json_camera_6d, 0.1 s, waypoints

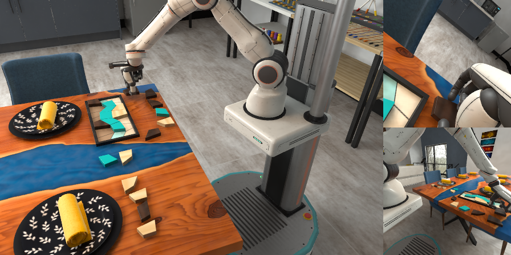R -312 -184 1602, 0 82 57, -38 -53 76, 26, tips 23 33 156, 24 98 156, 9 62 96, -14 57 85, -30 57 77. Base. Camera 798, 0 -82 -57
{"arm": {"position": [-0.312, -0.184, 1.602], "rotation": [-0.923, 0.218, -0.316, -0.384, -0.527, 0.758], "gripper": 0.026, "thumb": [0.023, 0.033, 0.156], "index": [0.024, 0.098, 0.156], "middle": [0.009, 0.062, 0.096], "ring": [-0.014, 0.057, 0.085], "little": [-0.030, 0.057, 0.077]}, "base": [0.000, 0.000, 0.000]}

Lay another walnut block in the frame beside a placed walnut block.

{"arm": {"position": [-0.314, -0.188, 1.586], "rotation": [-0.873, 0.278, -0.402, -0.488, -0.509, 0.709], "gripper": 0.011, "thumb": [0.023, 0.040, 0.154], "index": [0.024, 0.091, 0.153], "middle": [0.009, 0.062, 0.093], "ring": [-0.014, 0.058, 0.082], "little": [-0.030, 0.058, 0.075]}, "base": [0.000, 0.001, 0.000]}
